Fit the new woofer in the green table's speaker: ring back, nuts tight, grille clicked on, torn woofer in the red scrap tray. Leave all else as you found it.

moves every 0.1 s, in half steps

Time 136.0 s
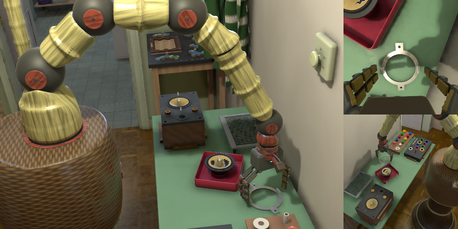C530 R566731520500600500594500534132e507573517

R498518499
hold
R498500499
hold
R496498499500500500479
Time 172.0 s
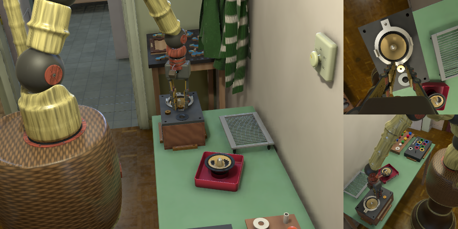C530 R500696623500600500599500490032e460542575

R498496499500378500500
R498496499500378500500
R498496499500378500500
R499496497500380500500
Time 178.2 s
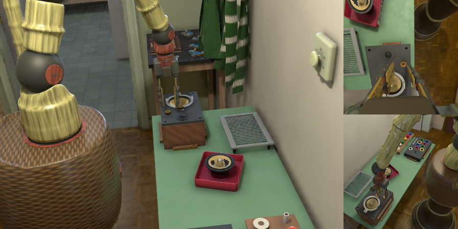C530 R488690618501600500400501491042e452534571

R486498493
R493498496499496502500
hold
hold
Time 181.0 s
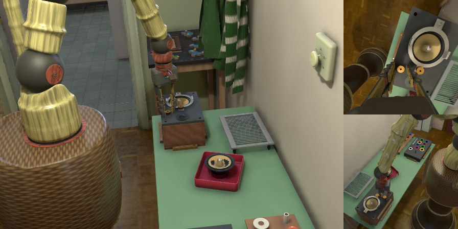C530 R487699617500600500585500553035e454539574

R499496497500386500500
R499496497502424501500
hold
hold
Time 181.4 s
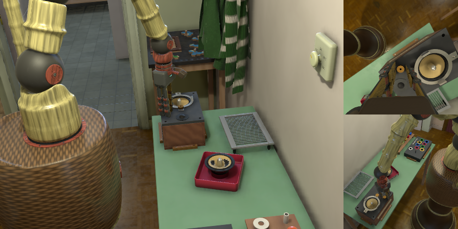C530 R487699617500600500545500589028e455539574

hold
hold
hold
hold
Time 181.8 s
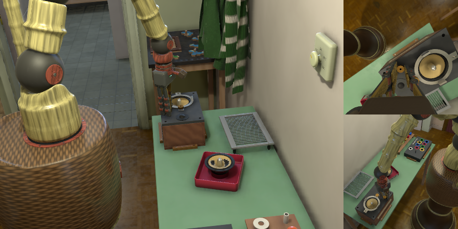C530 R487699617500600500545500589021e455539574

R498486499500484500500
R498474499500468500500
R500458500501458498500
R499454502500458500500
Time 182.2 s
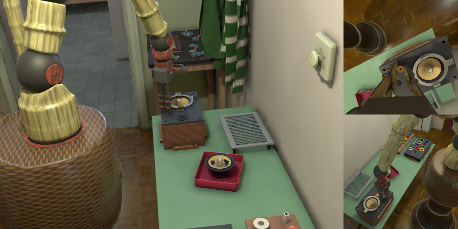C530 R487695618500600500529500596021e453536573

R504462519500458500500
R509478540500460500500
R519492565500460500500
R525496584500460500500
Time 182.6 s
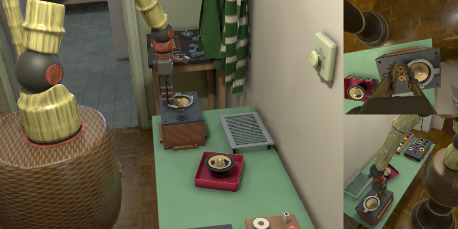C530 R489690625500600500501500600021e452536575

R528498595500458500500
R528496598501458498500
R526494594503458499500
R523494585503460499500
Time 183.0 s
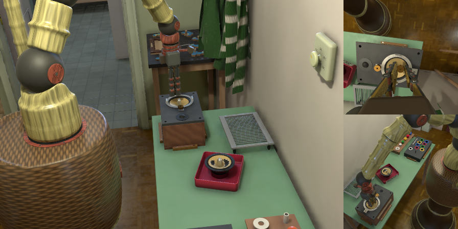C530 R494690645500600499472501596021e455544584

R519498565503460499500
R512506547503462499500
R507512526503468499500
R502514511501474498500
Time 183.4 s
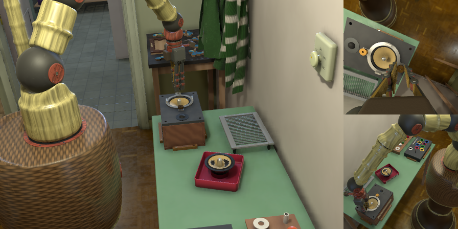C530 R497692656500600500449500586021e456551590

R500508500500468500500
R499500497500460500500
R499494497502470501500
R498496496500486500500
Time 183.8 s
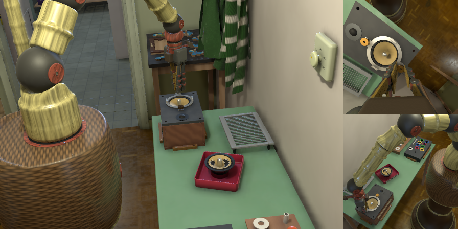C530 R497693657500600500431500572021e456552590

hold
R498496499
hold
hold
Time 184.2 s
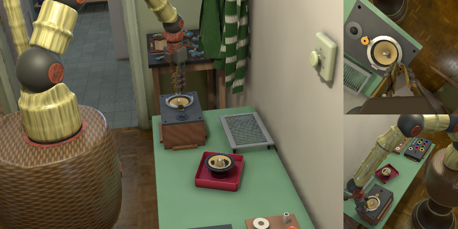C530 R497693657500600499430500571021e456552591

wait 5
R498496496
R496498495
R496502495
R497504498
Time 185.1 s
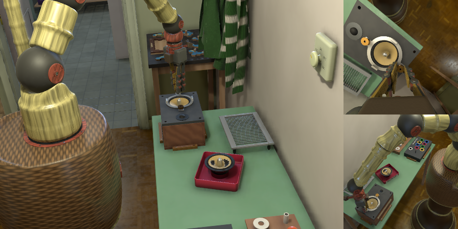C530 R497694656500600499430500571021e456552590

R498504499
R498504499
R499504497
R498502496
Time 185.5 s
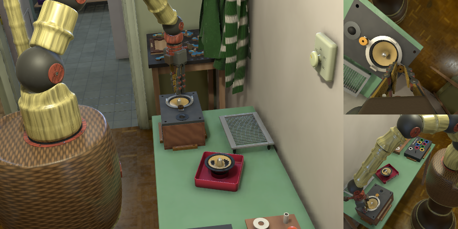C530 R497696656500600499430500571021e457554591

hold
hold
hold
R498498496501546498500
R498498496501592498500
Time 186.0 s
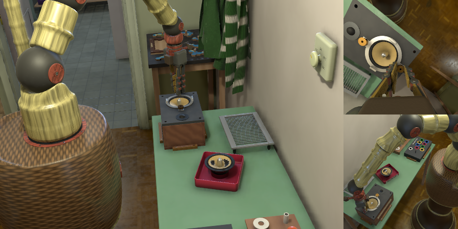C530 R497696656500600500436500577021e457553591

R498498496500618500500
R498498496500620500500
R498498496500622500500
R498498496500622500500
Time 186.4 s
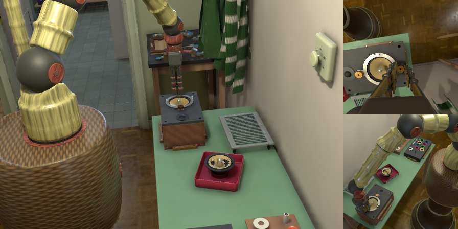C530 R497696657500600500513500599021e457553591

R498498496500620500500
R498498496500620500500
R498498496500620500500
R498498496500622500500
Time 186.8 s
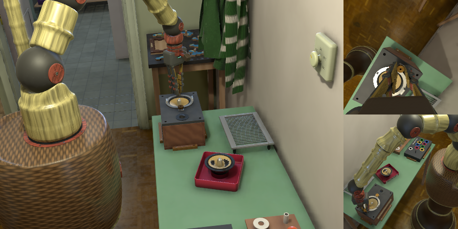C530 R497696656500600500582500557021e457554591

R498498496500622500500
R498498496500620500500
R498498496500620500500
R498498496500620500500
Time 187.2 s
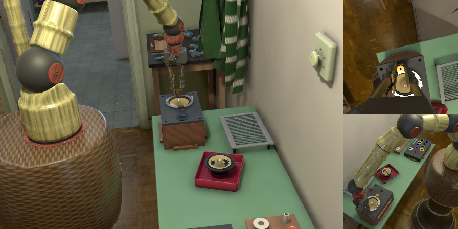C530 R497696656500600500598500478021e457554591

R498498496500622500500
R498498496500622500500
R497498498500622500500
R497498498500620500500
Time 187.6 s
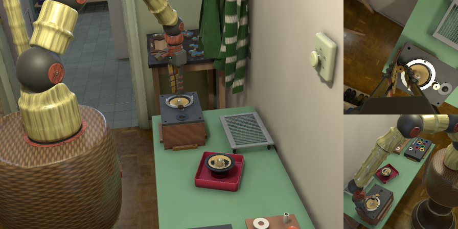C530 R497696656500600500549500413021e457554591

R497498498500620500500
R498496499500620500500
R498496499500620500500
R498494499500620500500
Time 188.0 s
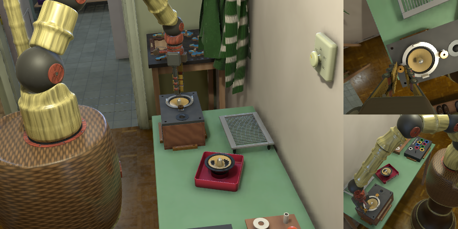C530 R497696656500600500469500405021e457554591

R498494499500622500500
R498494499500622500500
R498492499500622500500
R499492497500620500500
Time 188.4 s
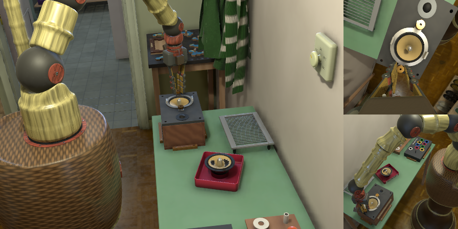C530 R497696656500600500409500459021e457553591

R499492497500620500500
R499490497500614500500
R499490497500576500500
hold
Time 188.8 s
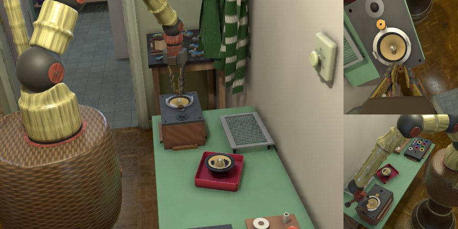C530 R497696656500600500405500530021e457553591

hold
hold
R498496496
hold
hold
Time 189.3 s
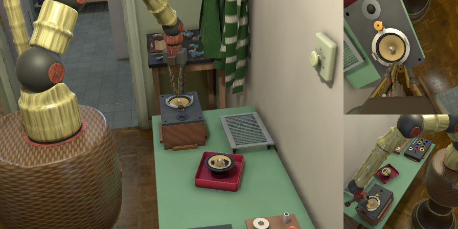C530 R497696656500600500405500532021e457553591

R498496496500500500500
R499496497
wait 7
R499496497500500500510
R499494497
R499492497
hold
hold
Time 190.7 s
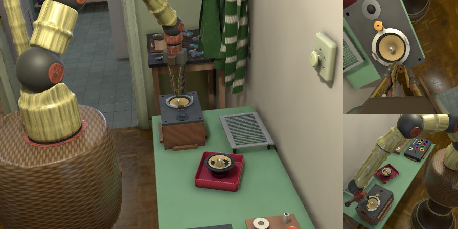C530 R497696656500600500405500532023e457553591

hold
hold
hold
hold
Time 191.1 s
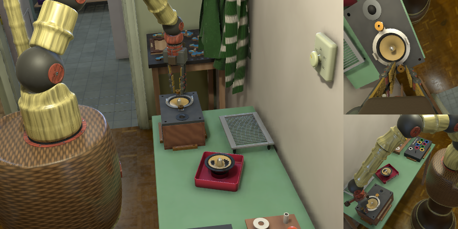C530 R497695656500600500405500532031e457553591

hold
R499498497500494500500
R499498497500458500500
R498498496500414500500
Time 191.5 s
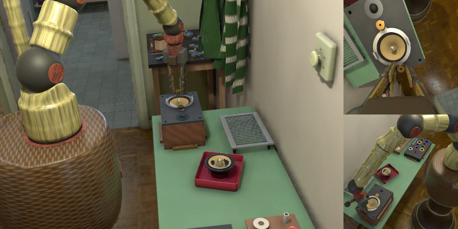C530 R497696656500600500403500523031e457554591

R497496498500388500500
R497496498500380500500
R498496499500380500500
R499496497500378500500
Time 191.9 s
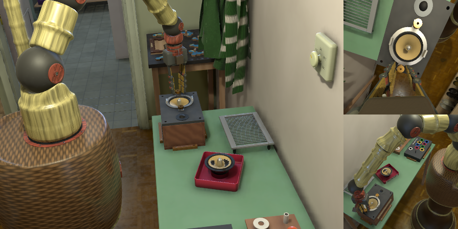C530 R497696656500600500416500446031e457554591

R499496497500380500500
R498496496500380500500
R498496496500380500500
R498496496500378500500
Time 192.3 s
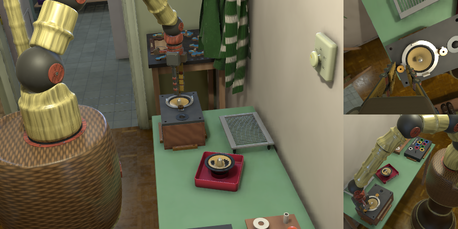C530 R497696656500600500483500402031e457553591

R499496497500378500500
R499496497500380500500
R498496499500380500500
R498496499500380500500
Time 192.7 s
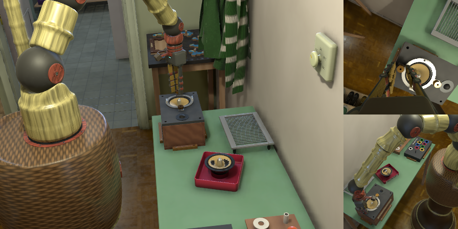C530 R497696656500600500561500421031e457553591

R497496498500378500500
R498496496500378500500
R498496496500380500500
R499496497500380500500
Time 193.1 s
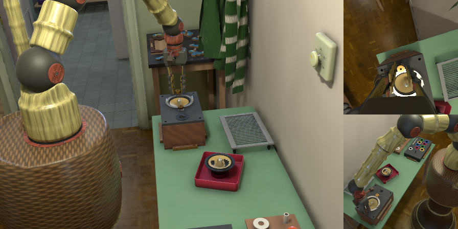C530 R497696656500600500600500492031e457553591

R499496497500380500500
R498496499500378500500
R498496499500380500500
R498496499500380500500
